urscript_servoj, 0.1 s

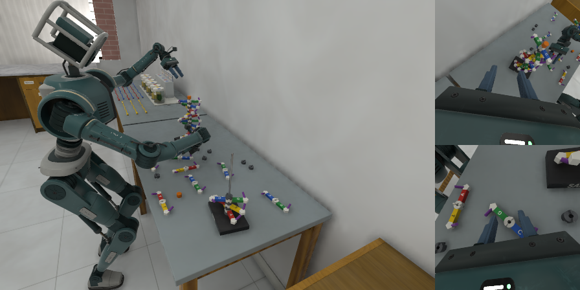R joints 63 19 -70 65 -71 90 -93, 452 -18 821, -50 52 -70, 72 69 0, 44. L joints 59 75 -20 92 -77 89 -23, 479 413 1132, 55 -46 -70, -64 -77 0, 44. Torso joints 337. Base. Camera 412 -1098 1429, 19 87 -46, 98 -20 4
servoj([1.1066, 0.3300, -1.2279, 1.1287, -1.2422, 1.5743, -1.6210]) # right
rq_move(152) # right
servoj([1.0382, 1.3125, -0.3513, 1.6115, -1.3370, 1.5460, -0.3940]) # left
rq_move(152) # left
set_torso([0.337])
set_base([0.000, 0.000, 0.0000])

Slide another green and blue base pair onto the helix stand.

servoj([1.0879, 0.3189, -1.2359, 1.0988, -1.2543, 1.5615, -1.6520]) # right
